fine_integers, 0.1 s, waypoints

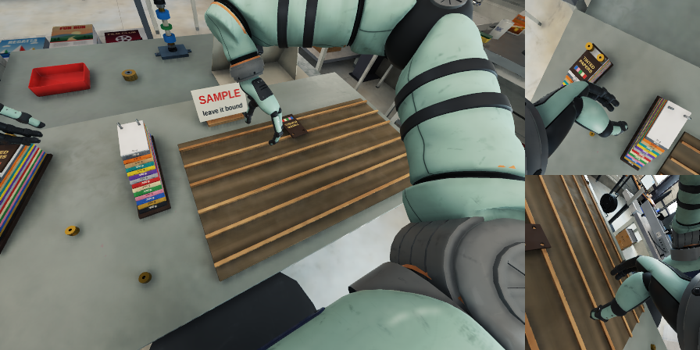R 463 -199 115, 2 10 -100, -91 -40 -5, 68, tips 13 -1 104, 18 80 105, 3 80 105. L 571 212 148, -10 -72 -69, -25 -65 72, 30, tips 13 -18 104, 20 -60 106, 5 -61 105. Base. Head -26 46. Camera 175 -35 428, 46 -30 -84, -42 -90 9
46307,-19922,11511,-25545,16673,616,6844,1283,-127,10411,1763,7963,10499,328,7989,10498,57110,21151,14751,23031,-3469,87,2992,1281,-1808,10432,1965,-6042,10558,526,-6078,10527,0,0,0,-4492,8009

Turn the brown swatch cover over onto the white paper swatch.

48683,-28675,11544,-29922,8156,309,6885,1403,-242,10412,1860,7932,10490,330,7993,10493,57122,21165,14744,23038,-3470,91,3074,1287,-1717,10472,1963,-6054,10561,525,-6089,10532,8,-10,-9,-4492,8057
